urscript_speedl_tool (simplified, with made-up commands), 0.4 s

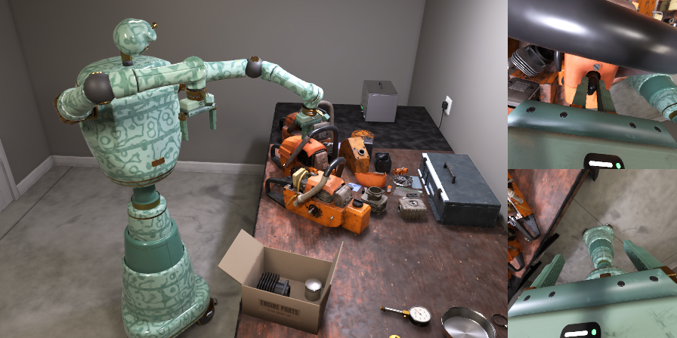R -190 594 1314, 0 100 0, -69 0 -72, 110. L 226 809 1716, -5 99 10, -84 1 -54, 17. Camera 1897, 0 49 87, 100 1 0

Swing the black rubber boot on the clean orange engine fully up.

right: speedl(in_tool([0.000, 0.000, 0.000, 0.00, 0.00, 0.00]), a=5)
right: rq_move(0)
left: speedl(in_tool([-0.010, 0.001, -0.011, 0.01, 0.52, 0.00]), a=5)
left: rq_move(255)
